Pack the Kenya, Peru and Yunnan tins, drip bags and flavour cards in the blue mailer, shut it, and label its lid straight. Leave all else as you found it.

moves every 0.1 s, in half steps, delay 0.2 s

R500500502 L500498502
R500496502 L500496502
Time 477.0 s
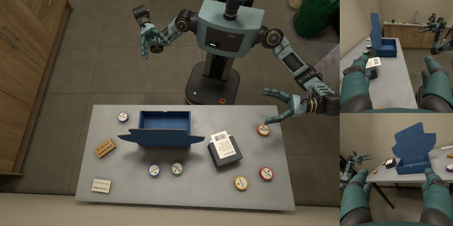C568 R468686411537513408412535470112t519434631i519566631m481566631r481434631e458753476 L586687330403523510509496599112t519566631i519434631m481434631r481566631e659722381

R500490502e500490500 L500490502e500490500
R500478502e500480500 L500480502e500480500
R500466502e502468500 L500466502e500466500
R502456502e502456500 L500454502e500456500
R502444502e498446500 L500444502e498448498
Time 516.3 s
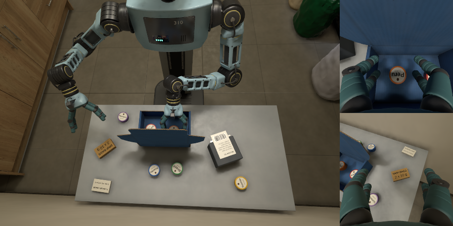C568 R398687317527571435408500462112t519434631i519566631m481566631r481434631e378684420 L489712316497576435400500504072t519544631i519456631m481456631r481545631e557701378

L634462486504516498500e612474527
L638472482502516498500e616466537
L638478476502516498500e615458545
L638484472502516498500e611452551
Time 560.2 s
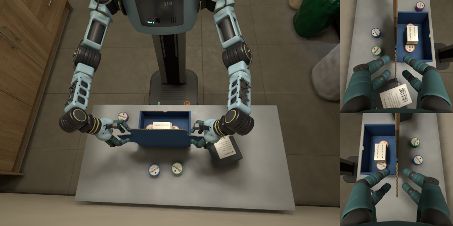C568 R439687302551586499497500400026t519479631i519521631m481521631r481479631e402657377 L513687299448585502503500600026t519521631i519479631m481479631r481521631e554658372

Rt500505500i500494500m500495500r500505500 Lt500495500i500504500m500504500r500495500
Rt500505500i500494500m500495500r500505500 Lt500495500i500504500m500504500r500495500
Rt500505500i500494500m500495500r500505500 Lt500495500i500504500m500504500r500495500
Rt500505500i500494500m500495500r500505500 Lt500495500i500504500m500504500r500495500
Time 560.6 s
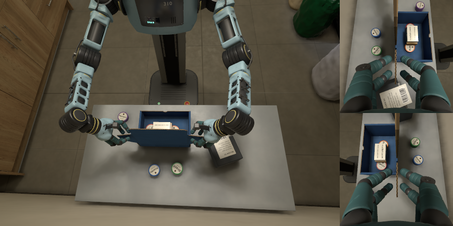C568 R439687302551586499497500400013t519485631i519514631m481515631r481485631e402657377 L513687299448585502503500600015t519515631i519484631m481484631r481516631e554658372

Rt500505500i500494500m500495500r500505500 Lt500495500i500504500m500504500r500495500
Rt500505500i500495500m500494500r500505500 Lt500495500i500504500m500504500r500495500
Rt500501500i500499499r500505500 Lt500500499i500504500m500504500r500495500
Rt500503498i500493496m500495497r500505497 Lt500501500i500504500m500504500r500496500
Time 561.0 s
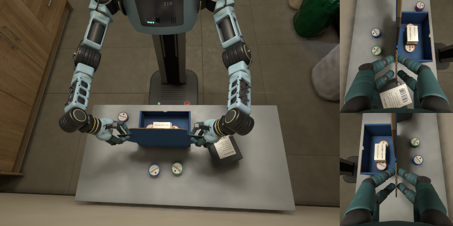C568 R439687302551586499497500400001t519491631i519508632m481509631r481491631e402657377 L513687299448585502503500600004t519509631i519488631m481488631r481510631e554658372

Rt500506497i500487494m500490495r500509495 Lt500498500i500501500m500501500r500499500
Rt500509496i500484493m500487493r500513493 Lt500494499i500505498m500505498r500494497
Rt500508496i500486493m500488494 Lt500491496i500510495m500510495r500489494
R500498504500502500500r500512494 L500500504500498500500t500491496i500512494m500513494r500487493
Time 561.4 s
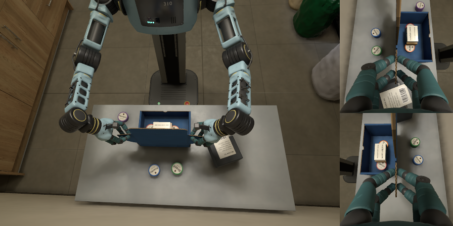C568 R439687302551586499497500400000t519492631i519507631m481507631r481492631e402657377 L513687299448585502503500600001t519508631i519491631m481491631r481507632e554658372

R500498508498508500500 L498498508498492500500i500512494
R500498510498516500500 L498498510498484500500
R500498516498526500500 L498498514498474500500
R502498518498534500500 L498498518498466500500
R502498520498540498500 L496498522498460500500
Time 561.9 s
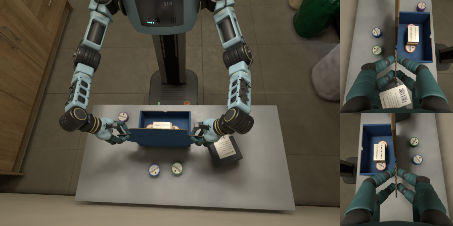C568 R439687302551586496493500400000t519492631i519506631m481507631r481493631e400659378 L513687300448586500500500600000t519506631i519492631m481491631r481506631e555660373

R502498522498542498500 L496498522498458500500
R504498522496542498500 L494498522498458500500
R504498522496542498500 L492498522496460502500t500492496m500512494r500490495
R506498522496542498500 L494500522496460502500
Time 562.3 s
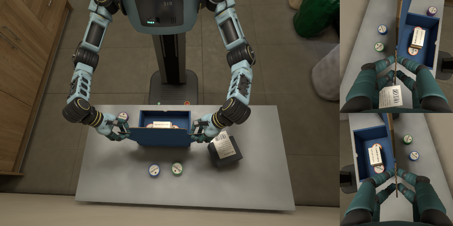C568 R439687304549586485473499404000t519492631i519506631m481507631r481493630e394666383 L513687302450586488479502598000t518506631i519492630m481491631r481505630e561667378

R508500522496542498500i500488494r500510495e476526528 L492500522494458504500
R510500522494542496500 L492500522494458504500
R510500522494540496500 L492502522494458504500e520522526
R510502522494540496500 L490502522494460504500
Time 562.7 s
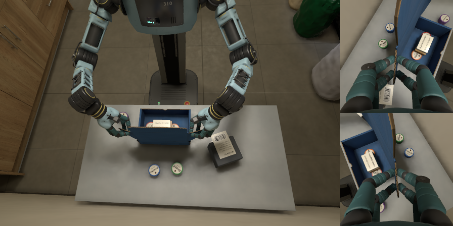C568 R439687307544585471451496413000t518492631i519506631m481508631r481494630e390672388 L512687305454585474457504590000t518506631i519492630m481490631r481505630e566672383

R512502520492540496500m500486493r500509496 L490502522494460504500
R512502520492542496500 L490504522492458504500r500492496
R514502520492542496500 L488502522492458504500
R514504520492542494500 L488504520492458506500
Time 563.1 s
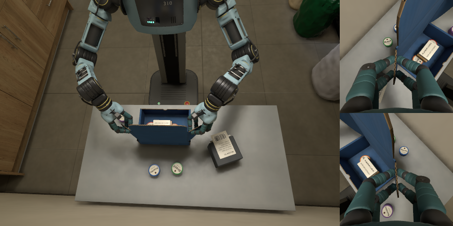C568 R440687310537583459432494427000t518492631i519506631m481508631r481494630e387676393 L511687308460583461437506578000t518506631i519492630m481490631r481505630e569676387

R514504520492540494500 L488504520492460506500
R514504518490540494500 L486504518492460506500
R514506518490540494500 L486506518490460506500
R514506518490540494500 L486506518490460508500
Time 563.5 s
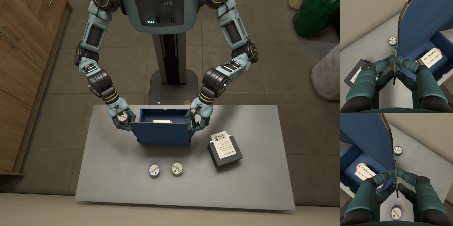C568 R442688313528580447417493445000t518492631i519506631m481508631r481494630e386680396 L510688311469580449421507560000t518506631i519492630m481491630r481505630e570680391

R516506518490540492500 L486506518490460508500
R516508516490540492500 L486508518490460508500
R516508514488540492500 L486508516490460508500
R516508514488540492500 L484508516488460508500
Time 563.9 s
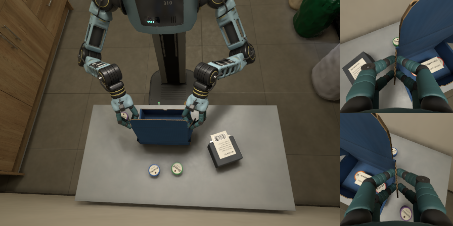C568 R444688316517576438406494466000t518492631i519506631m481508631r481494630e388684398 L508688313478576439409506540000t518506631i519492630m481491630r481505630e568684393

R516508514488540492500e526520504 L484508514488460510500e474520504
R516508514488540490500e528518502 L484508514488460510500
R514510514488538490500 L486510514488462510500
R514514516484536490500 L486514518484464510500
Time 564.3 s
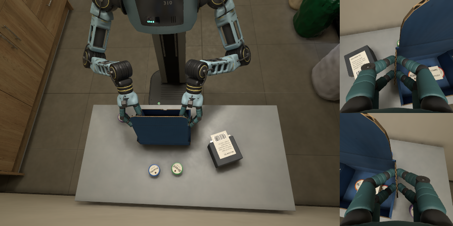C568 R446689318506572431401497488000t518492631i519507631m481508631r481494630e392688399 L506689316490572431402504518000t518506630i519492630m481491630r481505630e564688395

R512518520478532492500 L488518520480466510500
R510524526470524494500 L492524528472476508500r500492497
R506530532464514496500 L496530532466486504500
R502534534462504500500 L500536534460496500500
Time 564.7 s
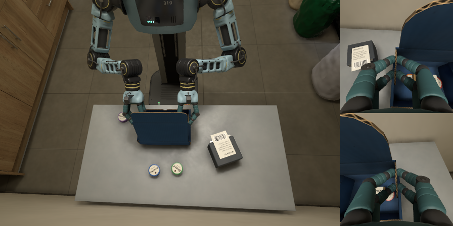C568 R448691320495566425400502509000t518492631i519506631m481508631r481494630e396691401 L504691319501565424400498498000t518506630i519492630m481491630r481505630e560691396

R500538536460498504500 L502538536458502498500
R498540536460494508500e469528580 L502540534458508496500
R498542534460490508500e475528588 L504542532460510494500e539518578
R498542530460490510500e483528590 L504544530460510492500e527520584
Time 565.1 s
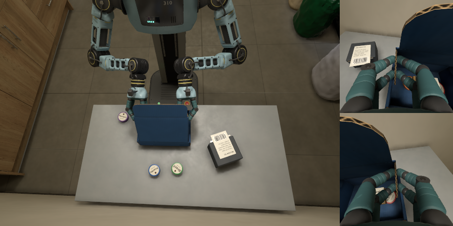C568 R449695325491549413401506514000t518492631i519506631m481508631r481494630e393696410 L504695324504549413400495493000t518506631i519492630m481491630r481505630e565696406

R496544528460490510500e487522588 L504546528460510490500e515522588
R496546526458492512500e495520584 L504548526460510490500e507520586
R498546524460492512500e505520580 L504546524460508490500e497520584
R500542518464494510500e525524582 L500540518464506494500e471528590
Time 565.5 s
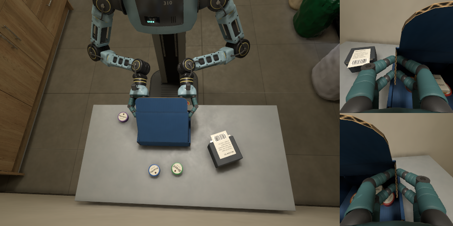C568 R448701330494528404400504508000t519492631i519506631m481508631r481493630e389700424 L505701328500527404400496499000t518506631i519492630m481491630r481505630e570699419

R500536516472494508500e541526582 L500536514470504494500e449532599
R500526512e539520564 L500528512e453526579
R500518508490498504500 Le471514546
R500508504496500502500
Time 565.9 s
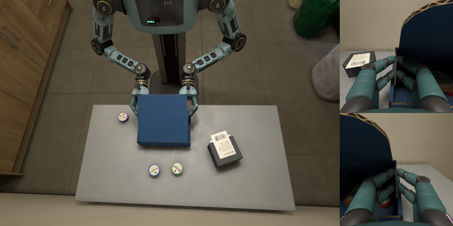C568 R448707333497507400400500503000t519492630i519507631m481508630r481493630e392704437 L505707331497507400400500503000t518506630i519492630m481491630r481505630e567703433

L500504502498500498500
hold
hold
hold
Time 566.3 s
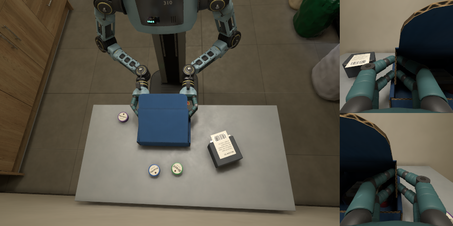C568 R448709334497503400400499503000t519493630i519507631m481507630r481493630e395705442 L505709332496503400400501504000t518506630i519492630m481491630r481506631e563705439

Rt500504498i500493497m500493497r500505498
Rt500499500i500501500m500501500r500501500
Rt500498500i500502500m500502500r500498500
Rt500496500i500504500m500504500r500496500
Rt500489500i500511500m500510500r500489500
Rt500487500i500515499m500514500r500486500
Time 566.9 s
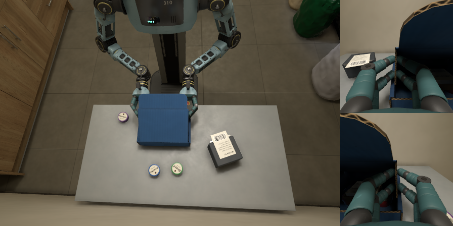C568 R448709334497503400400499503002t519491630i519509631m481509631r481491631e395705442 L505709332496503400400502504000t519506630i519492630m481491630r481506631e563705439

Ri500511499m500511500
Ri500506500m500506500
hold
hold
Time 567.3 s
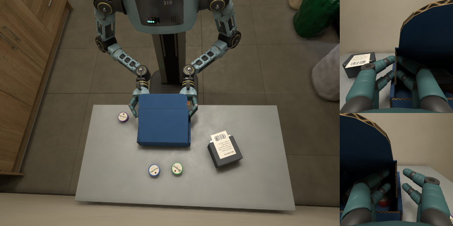C568 R448709334497503400400499503028t519478630i519522631m481522631r481479631e395705442 L505709332496503400400502504000t519506630i519492630m481491630r481506631e563705439

hold
Rt500500501
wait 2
R500498512 Lt500491496i500513494
R500498532
R501498552500500502500e494496544
R501498566500500508500
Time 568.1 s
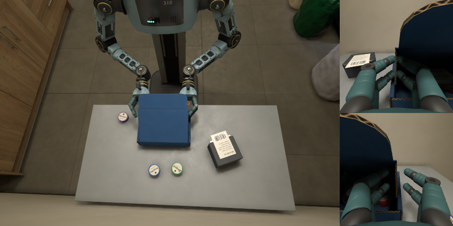C568 R448709335497503400400499503030t519477631i519523631m481523631r481477631e395705442 L505709332496503400400502504000t519506630i519492630m481491630r481506631e563705439

R499494568498500518500
R497490560498498530500
R495486552498498540500
R492482544501498546500
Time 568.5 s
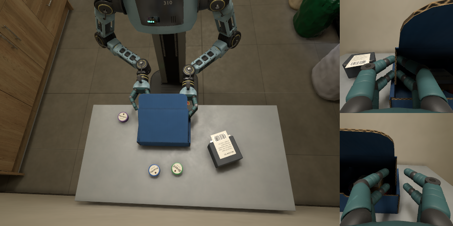C568 R448708345497503400400493502030t519477631i519523631m481523631r481477631e393704449 L505709332496503400400502504000t519506630i519492630m481491630r481506631e563705439

R494478542501498548500
R496474540501498548500
R500470536501496548500
R506466532503496546500e482490504
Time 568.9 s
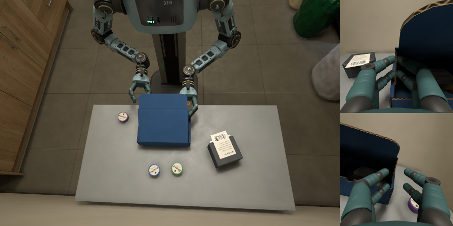C568 R447705352498503400405468501030t519477631i519523631m481523631r481477631e389701454 L505709332496503400400502504000t519506630i519492630m481491630r481506631e563705439

R512464528503496548500
R520464522503496548500
R524464518503494548500
R530466512505492546500
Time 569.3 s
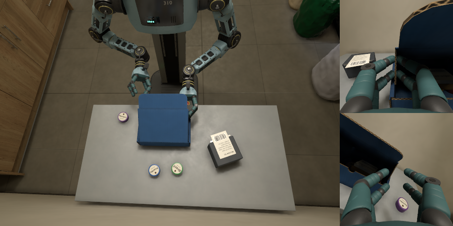C568 R448700357499504400418443498030t519477631i519523631m481523631r481477631e386699456 L505709332496503400400502504000t519506630i519492630m481491630r481506631e563705439

R532466508505492546500
R536470504505492546500
R538470500505490546500
R538472498505490548500
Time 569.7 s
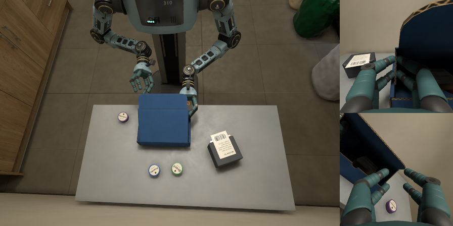C568 R453695359502507400435424494030t519477631i519523631m481523631r481477631e388701455 L505709332496503400400502504000t519506630i519492630m481491630r481506631e563705439

R538474496505488548500
R538476494507488546500e526516462
R540478492507486546500
R540480492507486546500
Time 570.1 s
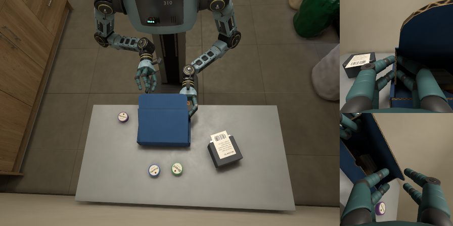C568 R459690358505510401459410488030t519477631i519523631m481523631r481477631e392704451 L505709332496503400400502504000t519506630i519492630m481491630r481506631e563705439

R540482490505486546500
R538482490504488544500
R532490484506488536500
R520502474510492524500
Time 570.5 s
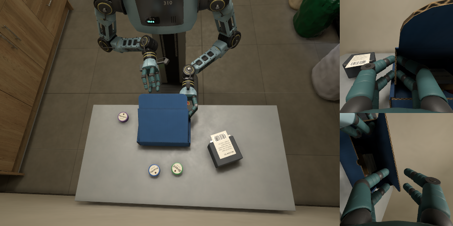C568 R466687357508516402484403483030t519477631i519523631m481523631r481477631e397706444 L505709332496503400400502504000t519506630i519492630m481491630r481506631e563705439

R510514464514494512500
R502522458514498506500
R500520464512498502500
R500512478508500500500
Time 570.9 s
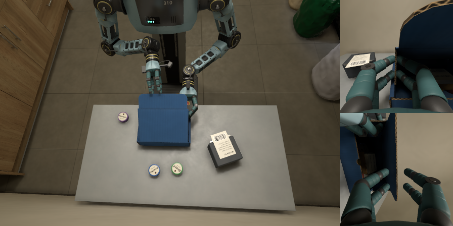C568 R469688352510523403499403477030t519477631i519523631m481523631r481477631e402707438 L505709332496503400400502504000t519506630i519492630m481491630r481506631e563705439

hold
hold
hold
hold
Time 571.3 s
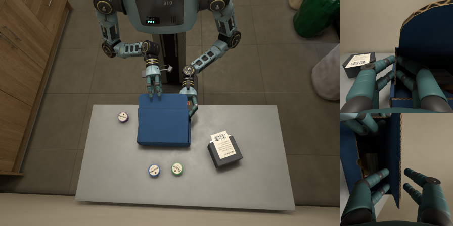C568 R469690348510527404499404473030t519477631i519523631m481523631r481477631e404708435 L505709332496503400400502504000t519506630i519492630m481491630r481506631e563705439

hold
hold
R498500500
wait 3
Rt500506500i500495500m500495500r500504500 Lt500493496i500510495m500509496r500494497
Lt500498499i500503499m500503499r500498499
Rt500506500i500495500r500504500 Lt500501500i500499500m500499500r500501500
Rt500506500i500495500m500495500r500504500 Lt500503500i500497500m500497500r500503500
Rt500506500i500495500r500504500 Lt500505500i500495500m500495500r500505500
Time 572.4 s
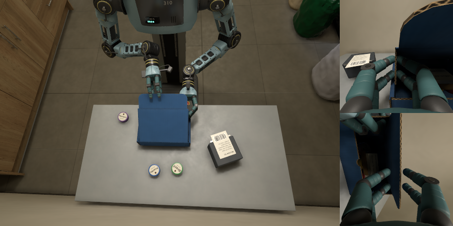C568 R469690348510527404499404472022t519482631i519520631m481520631r481479631e404708435 L505709332496503400400502504000t519506630i519491630m481491630r481506631e563705439

Rt500506500i500495500m500495500r500504500 Lt500519500i500482500m500482500r500519500
Rt500506499i500500499m500495500r500504500 Lt500524500i500478500m500477500r500524500
Rt500506499i500501499m500495500r500504500 L500498502i500483500m500483500
Rt500505500i500501500m500501500r500504500 Lt500509500
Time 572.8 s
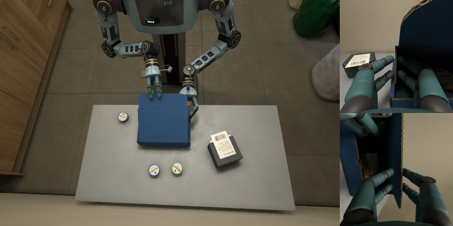C568 R469690348510527404499404472011t519489632i519516631m481515631r481484631e404708435 L505709332496503400400502504014t519514631i519484631m481484631r481513631e563705439

Rm500501500r500504500 Lm500497500
Rt500502500r500504500
Rr500504500
Rr500504500
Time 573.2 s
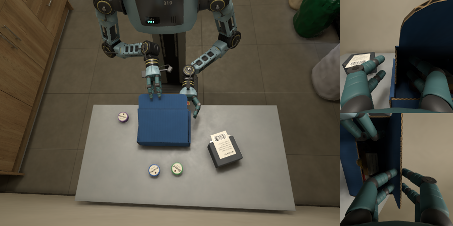C568 R469690348510527404499404472005t519495631i519516631m481514631r481488631e404708435 L505709332496503400400502504049t519533631i519468631m481468631r481532631e563705439

Rr500504500
Rr500504500
Rt500503499i500494498m500494498r500503498
Rt500507497i500488496m500488496r500508496 L500498506
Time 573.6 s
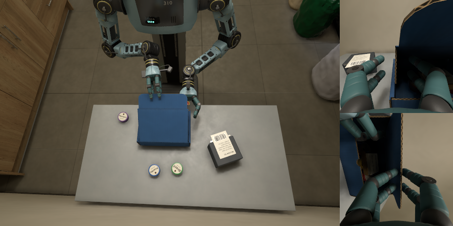C568 R469690348510527404499404472004t519496631i519516631m481514631r481493631e404708435 L505709332496503400400502504049t519533631i519468631m481467631r481533631e563705439

Rt500510495i500483493m500483493r500512493 L500498524e500498524
Rr500512494 L505498546502500500500e503496546
L515494564506500500500e517486560
Ri500487494 L533492566514500500500e533476562
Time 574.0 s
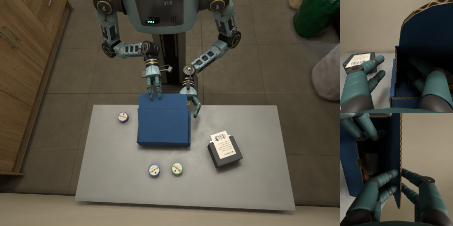C568 R469690348510527404499404472000t519498630i519513630m481511631r481496629e404708435 L505709333496503400400502504049t519533631i519468631m481467631r481533631e564705440

L562484543528498500500e539472558
L588476511538498500500e540472538
L598470475546498497500e554472489
L591468449548500497500e565470437
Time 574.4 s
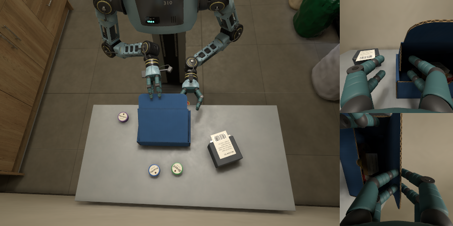C568 R469690348510527404499404472000t519498630i519513630m481511631r481497629e404707435 L510708342496511401400501504049t519533631i519468631m481467631r481533631e568701449

L569470425550500497500e555478387
L543474408550500499500e526486358
L513480396552500499500e488496338
L485484392552500499500e454498331
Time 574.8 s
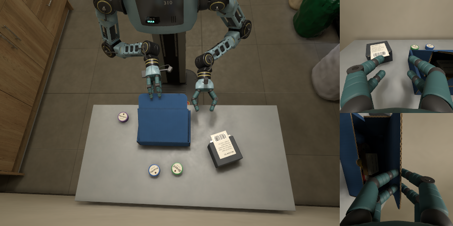C568 R469690348510527404499404472000t519498630i519513630m481511631r481497629e404707435 L526704335497536407400502503049t519533631i519468631m481467631r481533631e577697443

L459490396552500499500e426494331
R500500502 L439494403552500499500e408484337
L425500411550500501500
L415504415550500501500
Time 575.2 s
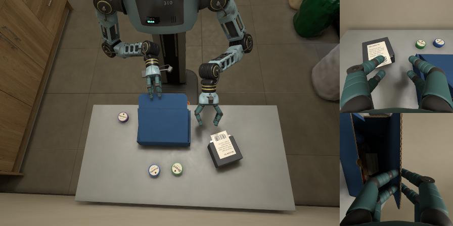C568 R469690348510527404499404472000t519498630i519513630m481511631r481497629e404707435 L526703318499561421400501503049t519533631i519468631m481467631r481533631e572696416

L411508421550500499500
L407512427550500499500
L405518433550500499500
R500500502498500500500 L405524443548500499500
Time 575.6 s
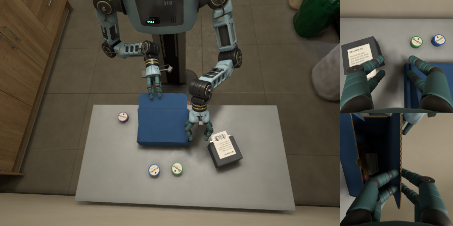C568 R469690348510527404499404472000t519498630i519513630m481511631r481497629e404708435 L514704303499581442400501503049t519533631i519468631m481467631r481533631e555691393

R500502502494500500500 L420532459540500500500
R500504502486500500500 L440540479530500500500
R500506504480498500500 L464548498
R500508504476498502500 L480554510
